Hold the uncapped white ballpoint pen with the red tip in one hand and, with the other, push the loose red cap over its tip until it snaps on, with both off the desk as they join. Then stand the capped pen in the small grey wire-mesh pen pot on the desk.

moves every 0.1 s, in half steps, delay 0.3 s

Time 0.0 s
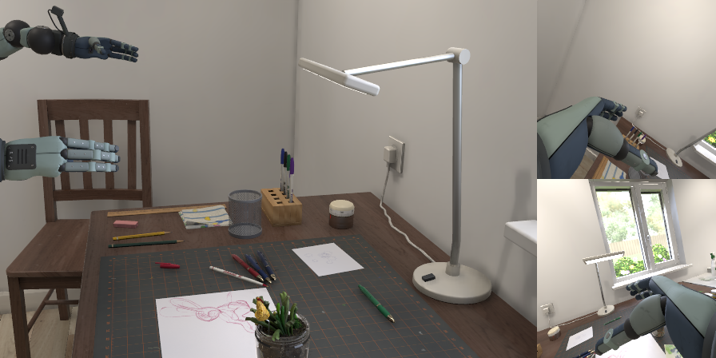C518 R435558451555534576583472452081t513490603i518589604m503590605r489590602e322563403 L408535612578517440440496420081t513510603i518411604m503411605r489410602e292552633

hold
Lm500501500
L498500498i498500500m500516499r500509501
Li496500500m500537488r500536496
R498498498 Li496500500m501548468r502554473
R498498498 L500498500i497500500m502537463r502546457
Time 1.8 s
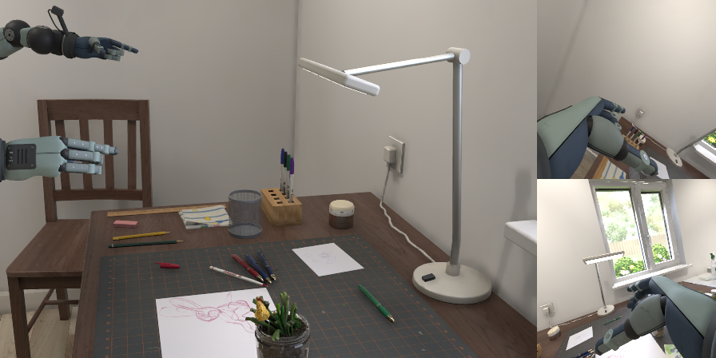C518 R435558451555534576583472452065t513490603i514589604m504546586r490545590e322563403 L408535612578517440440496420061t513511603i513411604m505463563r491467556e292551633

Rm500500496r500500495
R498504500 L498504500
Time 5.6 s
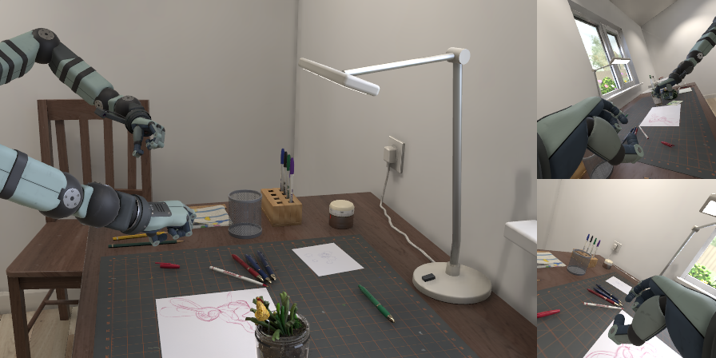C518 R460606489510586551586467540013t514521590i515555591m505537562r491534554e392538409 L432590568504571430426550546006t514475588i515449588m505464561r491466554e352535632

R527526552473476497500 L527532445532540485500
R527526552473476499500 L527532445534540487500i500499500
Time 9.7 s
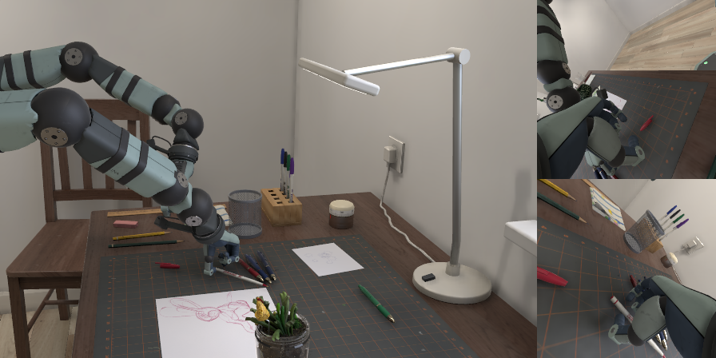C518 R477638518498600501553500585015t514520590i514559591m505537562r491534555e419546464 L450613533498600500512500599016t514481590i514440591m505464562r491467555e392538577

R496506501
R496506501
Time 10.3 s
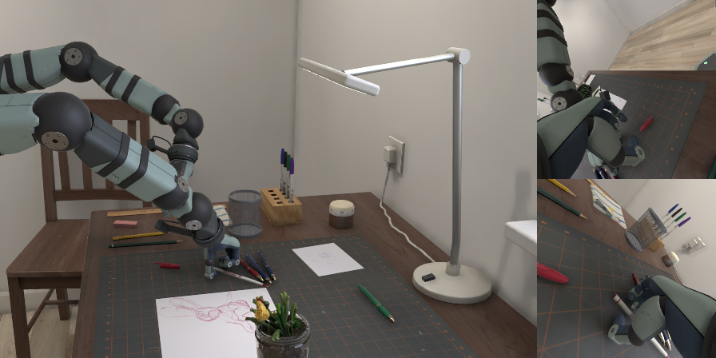C518 R477640518499600501553500585015t514520590i514558591m505537562r491534555e420548465 L450613533498600500512500599016t514481590i514440591m505464562r491467555e392538577

R496500499
hold
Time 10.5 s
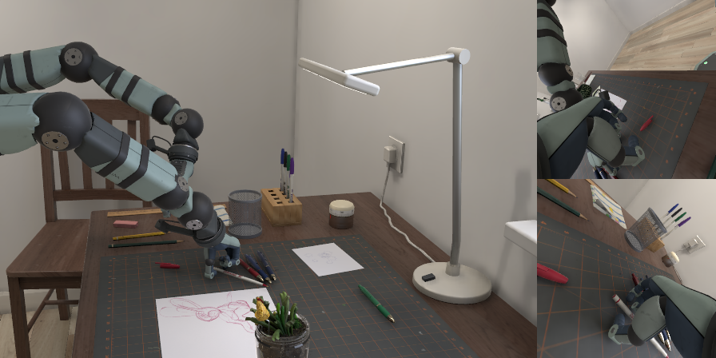C518 R477640518499600501553500585015t514520590i514558591m505537562r491534555e420548465 L450613533498600500512500599016t514481590i514440591m505464562r491467555e392539577

Rt500501500i500499500
Rt500505500i500495500
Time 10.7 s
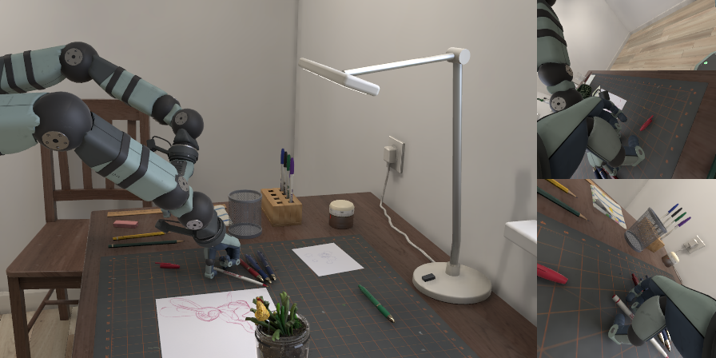C518 R477640518499600501553500585015t514520590i514558591m505537562r491534555e420547465 L450613533498600500512500599016t514481590i514440591m505464562r491467555e392538577

Rt501505500
Ri501495500
Ri501496500
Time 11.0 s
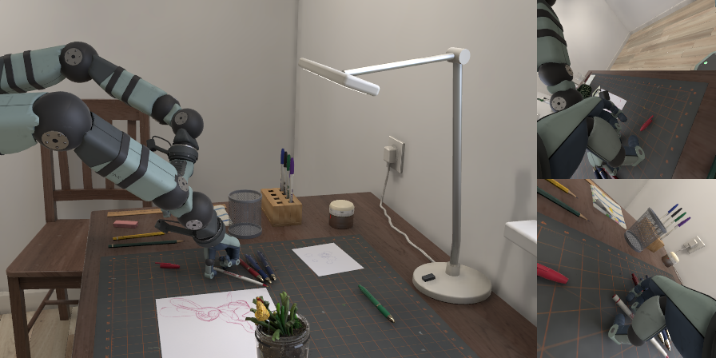C518 R477640518499600501553500585015t514520590i514558591m505537562r491534555e420547465 L450613533498600500512500599016t514481590i514440591m505464562r491467555e392538577

Rt500501500i500496500
Rt500502500i500496501
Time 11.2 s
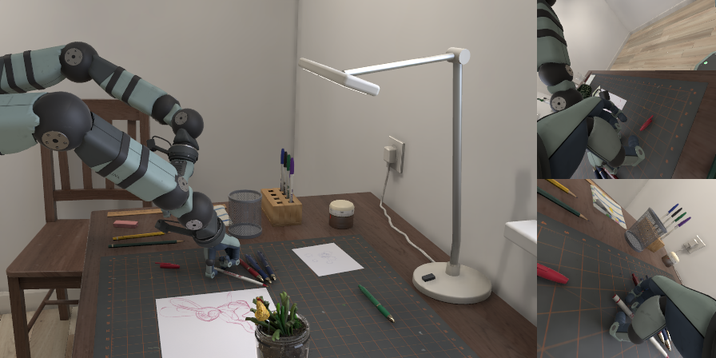C518 R477640518499600501553500585009t514524590i515555591m505537562r491534555e420547465 L450613533498600500512500599016t514481590i514440591m505464562r491467555e392538577

Rt500503500i500496501
Rt500503500i501496501
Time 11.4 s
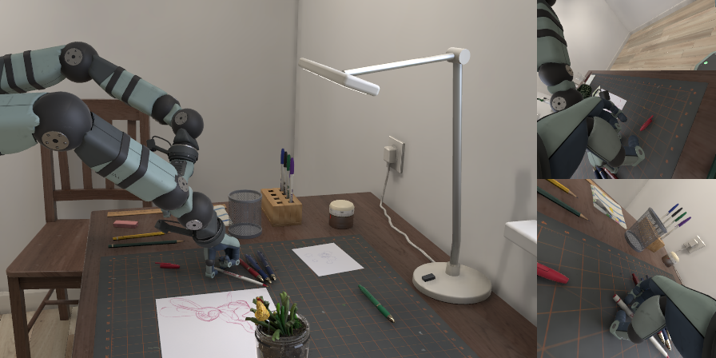C518 R477640518498600501553500585007t515525590i515552591m505537562r491534555e420547465 L450613533498600500512500599016t514481590i514440591m505464562r491467555e392538577

Rt500503500i501495500
Rt500503500i501495500
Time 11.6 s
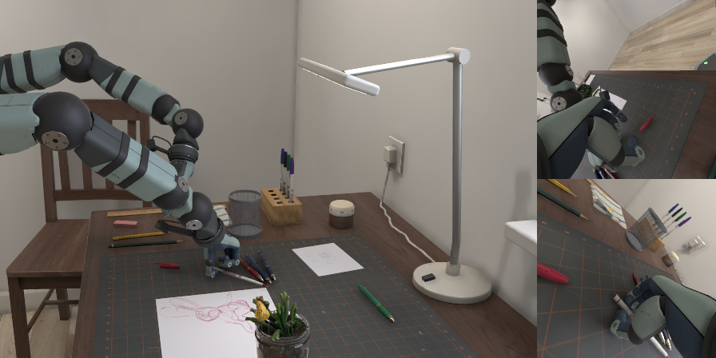C518 R477640518498600501553500585005t515526590i515550591m505537562r491534555e420547465 L450613533498600500512500599016t514481590i514440591m505464562r491467555e392538577

Rt500503500i500495500
Rt500501499i500499499
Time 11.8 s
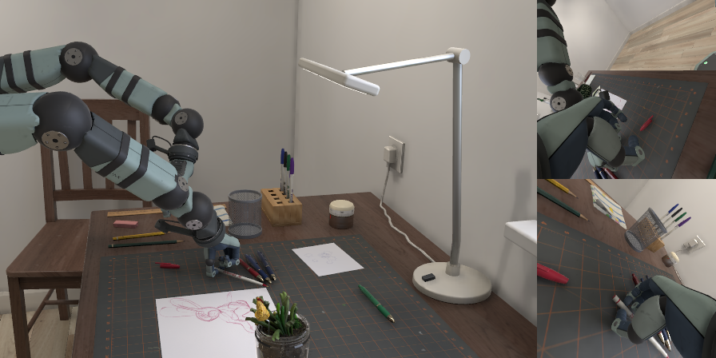C518 R477640518499600501553500585002t515528590i516548592m505537562r491534555e420547465 L450613533498600500512500599016t514481590i514440591m505464562r491467555e392538577

Rt501506497i501495497m500500498r500500498
Rt501510494i502491494m500500497
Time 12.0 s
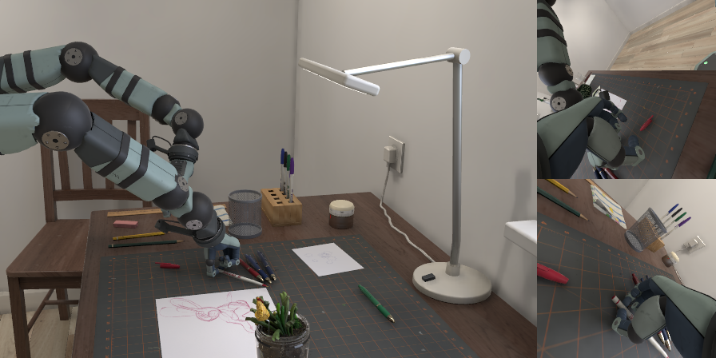C518 R477640518499600501553500585000t515528591i516546592m505537562r491534555e420547465 L450613533498600500512500599016t514481590i514440591m505464562r491467555e392538577

R498500500t501512493i502490493r500500498
Rt501512494i502489493m500500497r500500498
Rm500500497r500500498
